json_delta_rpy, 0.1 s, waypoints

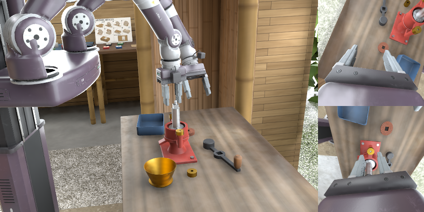R 398 118 175, 1 3 -100, 88 47 2, 37. L 498 285 144, 23 -53 -82, -92 -39 -1, 76. Base. Camera 453 -956 552, -9 93 -35, 100 8 -5

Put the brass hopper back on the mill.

{"right": {"position": {"x": -6.8, "y": -40.7, "z": 60.0}, "rotation": {"roll": 2.3, "pitch": -1.1, "yaw": 6.3}}, "left": {"position": {"x": -0.8, "y": 0.1, "z": 0.4}, "rotation": {"roll": 0.0, "pitch": 0.1, "yaw": 0.3}}, "base": {"forward": -0.2, "left": 0.0, "turn_left": 0.0}}
